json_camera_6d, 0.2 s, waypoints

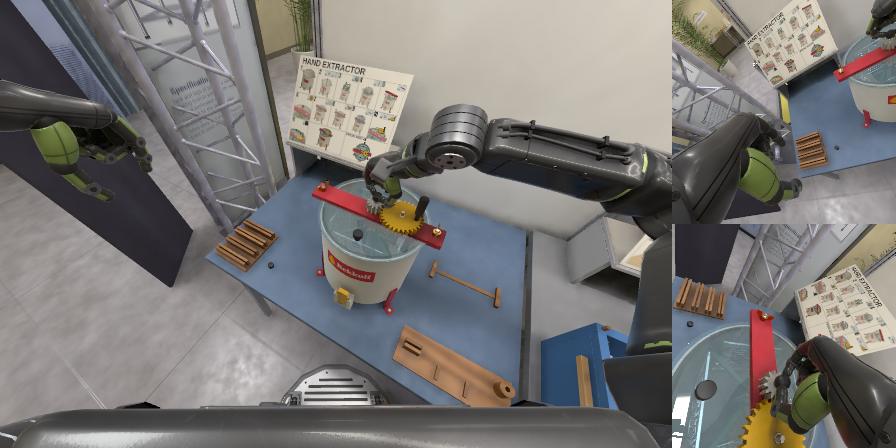R 94 -57 500, 1 62 79, -49 -68 54, 7, tips 18 31 106, 18 61 108, 6 45 63, -11 43 56, -22 42 51. L -302 -67 321, 0 64 76, -27 74 -62, 33, tips 15 -14 124, 15 -80 125, 6 -44 74, -10 -40 66, -21 -39 59. Base. Camera 1396, 0 -64 -77
{"right": {"position": [0.094, -0.057, 0.500], "rotation": [-0.871, 0.390, -0.299, -0.492, -0.682, 0.542], "gripper": 0.007, "thumb": [0.018, 0.031, 0.106], "index": [0.018, 0.061, 0.108], "middle": [0.006, 0.045, 0.063], "ring": [-0.011, 0.043, 0.056], "little": [-0.022, 0.042, 0.051]}, "left": {"position": [-0.302, -0.067, 0.321], "rotation": [0.963, 0.208, -0.171, -0.269, 0.735, -0.622], "gripper": 0.033, "thumb": [0.015, -0.014, 0.124], "index": [0.015, -0.080, 0.125], "middle": [0.006, -0.044, 0.074], "ring": [-0.010, -0.040, 0.066], "little": [-0.021, -0.039, 0.059]}, "base": [0.000, 0.000, 0.000]}

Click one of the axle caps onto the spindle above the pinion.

{"right": {"position": [0.094, -0.055, 0.503], "rotation": [-0.871, 0.390, -0.299, -0.492, -0.681, 0.543], "gripper": 0.000, "thumb": [0.018, 0.035, 0.105], "index": [0.019, 0.055, 0.105], "middle": [0.006, 0.045, 0.063], "ring": [-0.010, 0.042, 0.056], "little": [-0.021, 0.042, 0.051]}, "left": {"position": [-0.302, -0.066, 0.321], "rotation": [0.963, 0.209, -0.170, -0.269, 0.735, -0.622], "gripper": 0.032, "thumb": [0.015, -0.014, 0.124], "index": [0.015, -0.080, 0.125], "middle": [0.006, -0.044, 0.074], "ring": [-0.010, -0.040, 0.065], "little": [-0.022, -0.040, 0.059]}, "base": [0.000, 0.000, 0.000]}
